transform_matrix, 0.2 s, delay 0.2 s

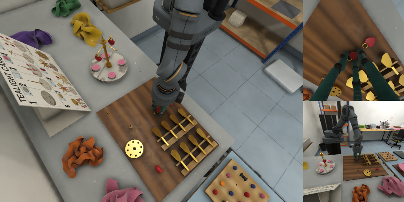R 441 320 22, 0 0 -100, -100 6 0, 34. Base. Camera 710 487 700, -35 -29 -89, -75 66 8
matrix: -0.062 -0.998 0.001 0.441 -0.998 0.062 0.003 0.320 -0.003 -0.001 -1.000 0.022; gripper: 0.034
base: 0.000 0.000 0.000

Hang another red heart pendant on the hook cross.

matrix: -0.187 -0.982 0.034 0.443 -0.979 0.183 -0.092 0.292 0.084 -0.051 -0.995 0.056; gripper: 0.025
